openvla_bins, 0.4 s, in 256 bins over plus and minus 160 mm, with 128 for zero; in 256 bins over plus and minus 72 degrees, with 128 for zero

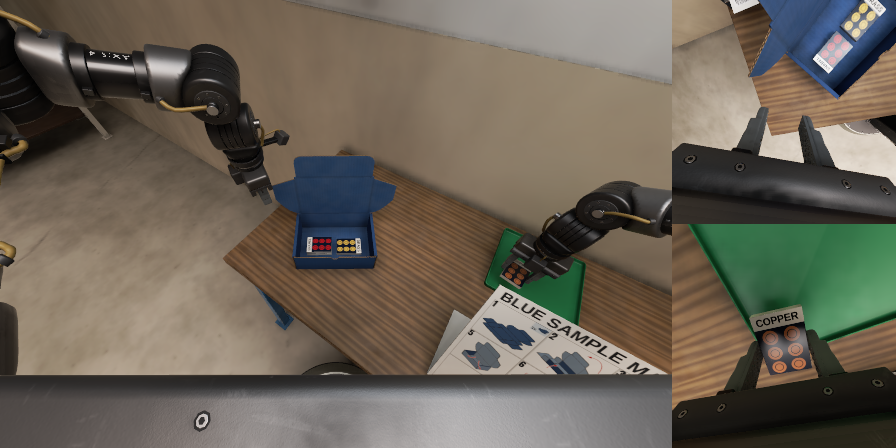R 510 133 695, 0 58 81, 71 58 -41, 54. L -181 -79 621, 0 44 90, 43 81 -39, 39. Base. Head 0 54. Camera 712, 0 -59 -81

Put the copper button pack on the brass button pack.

59 89 116 128 140 144 117 128 128 128 128 128 128 91 128 128 128 128 128
